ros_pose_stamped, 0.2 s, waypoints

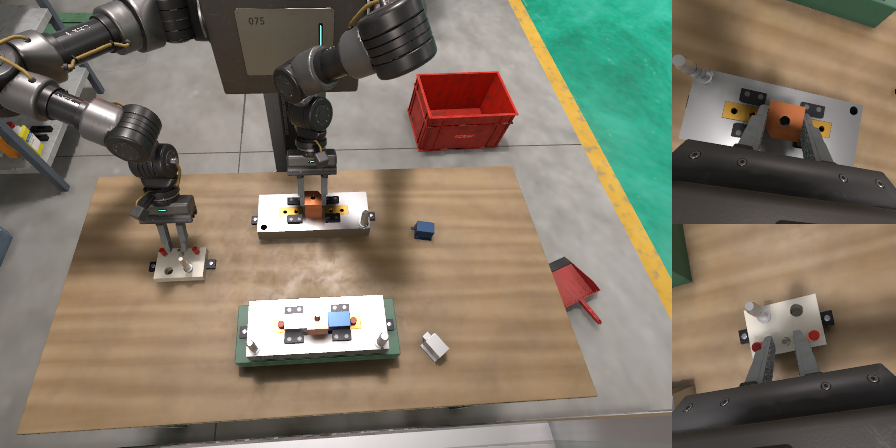R 526 -278 60, 49 -1 -87, -2 -100 0, 25. L 437 43 93, 50 -1 -86, -1 -100 1, 40. Camera 926 38 836, -49 7 -87, 7 100 3
right_pose: {position: {x: 0.5264, y: -0.2779, z: 0.0601}, orientation: {x: 0.967, y: -0.007, z: 0.255, w: 0.003}}
right_gripper: {position: 0.0252}
left_pose: {position: {x: 0.4370, y: 0.0426, z: 0.0932}, orientation: {x: 0.965, y: -0.004, z: 0.261, w: 0.004}}
left_gripper: {position: 0.0399}

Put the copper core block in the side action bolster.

right_pose: {position: {x: 0.5275, y: -0.2777, z: 0.0552}, orientation: {x: 0.967, y: -0.007, z: 0.255, w: 0.003}}
left_pose: {position: {x: 0.4358, y: 0.0431, z: 0.0901}, orientation: {x: 0.965, y: -0.004, z: 0.262, w: 0.004}}
left_gripper: {position: 0.0000}
